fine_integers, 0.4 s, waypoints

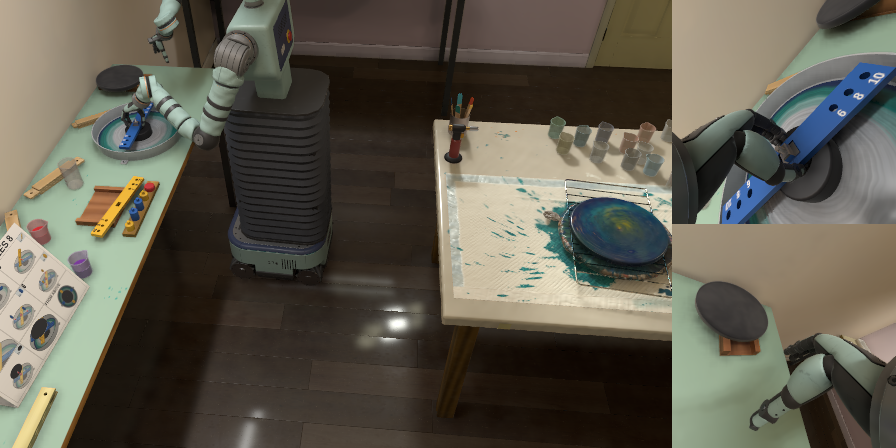R 475 -140 165, 0 1 -100, 71 -70 0, 81, tips 13 -10 103, 18 89 104, 3 90 105. L 486 174 51, 0 -1 -100, -100 -2 1, 33, tips 13 -16 104, 17 -62 105, 3 -62 105. Base. Camera -535 1916 1376, 10 -70 -71, -99 -14 0
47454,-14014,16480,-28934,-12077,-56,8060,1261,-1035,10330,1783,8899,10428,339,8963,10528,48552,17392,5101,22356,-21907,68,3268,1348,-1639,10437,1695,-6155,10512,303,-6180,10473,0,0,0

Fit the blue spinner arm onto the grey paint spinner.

47451,-14010,16482,-28941,-12080,-50,8060,1258,-1031,10331,1785,8896,10429,337,8961,10529,48581,17471,5103,22358,-21912,65,3310,1314,-1514,10438,1702,-6254,10511,302,-6287,10476,2,17,1
